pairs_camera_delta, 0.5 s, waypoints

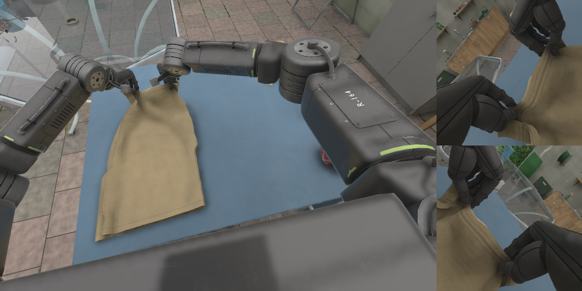R -167 -207 654, -3 42 91, -58 -74 33, 1, tips 14 30 104, 19 44 106, 3 42 107, -11 39 102, -23 40 92. L -284 -178 639, -2 42 91, -16 89 -42, 0, tips 17 -42 101, 19 -53 108, 3 -40 104, -10 -39 102, -24 -40 92. Base. Head -12 60. Camera 1331, 0 -50 -87

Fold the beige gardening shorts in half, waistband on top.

R: position x=+3 y=-2 z=-23 rotation rx=+3.2 ry=-1.0 rz=+0.6 grip=-1 thumb thumb_x=+5 thumb_y=+41 thumb_z=-27 index index_x=-5 index_y=-28 index_z=-16 middle middle_x=+3 middle_y=-16 middle_z=-9 ring ring_x=+0 ring_y=-1 ring_z=+0 little little_x=+0 little_y=+0 little_z=+0 | L: position x=+2 y=-1 z=-23 rotation rx=+3.2 ry=-1.2 rz=+0.2 thumb thumb_x=+3 thumb_y=-29 thumb_z=-22 index index_x=-4 index_y=+34 index_z=-17 middle middle_x=+1 middle_y=+9 middle_z=-6 ring ring_x=+0 ring_y=+0 ring_z=+0 little little_x=+0 little_y=+0 little_z=+0 | head pan=-0.2 tilt=-0.1
